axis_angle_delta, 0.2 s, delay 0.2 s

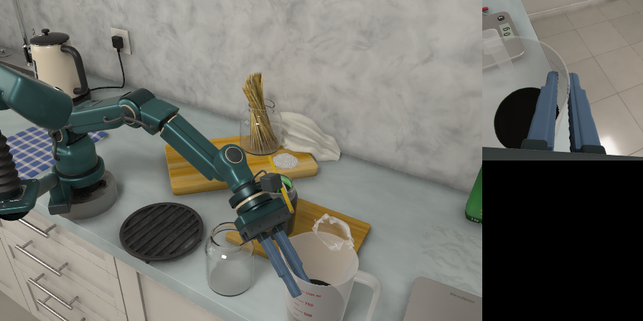R 376 -452 125, 32 -77 -54, -94 -34 -7, 10. Camera 189 -869 657, 18 81 -55, 98 -21 1

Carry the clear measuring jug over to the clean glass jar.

position: 0.0 0.0 3.0; rotation: -0.85 0.15 0.51 0.2; gripper: 0.0
